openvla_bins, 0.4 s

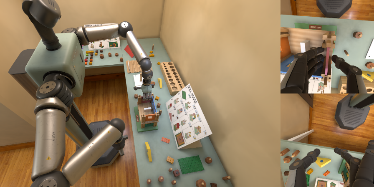R -126 330 817, -3 63 78, -41 -72 56, 37, tips 0 -29 145, 23 102 129, 0 26 147, -23 101 131. L 45 28 1061, -1 68 73, -16 -73 67, 21, tips 0 21 145, 23 -17 147, 0 -18 147, -23 -18 147. Base. Camera 1035, 2 -63 -78

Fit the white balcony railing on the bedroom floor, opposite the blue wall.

128 128 128 128 128 128 75 128 128 128 128 128 128 128 128 128 128 128 128 128 118 116 128 128 128 43 128 128 128 128 128 128 128 128 128 128 128 128 128 128 128
